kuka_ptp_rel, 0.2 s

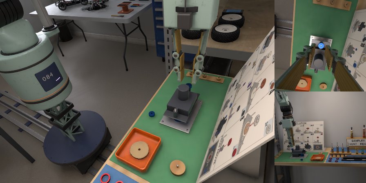R joints -7 43 95 -3 41 97, 851 86 125, 1 -3 -100, 100 4 1, 32. Torso joints 167. Camera 998 -371 475, -48 60 -65, 84 51 -15

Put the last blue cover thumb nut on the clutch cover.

PTP_REL {A1 1.03, A2 -1.80, A3 1.70, A4 0.41, A5 -0.07, A6 -14.65}
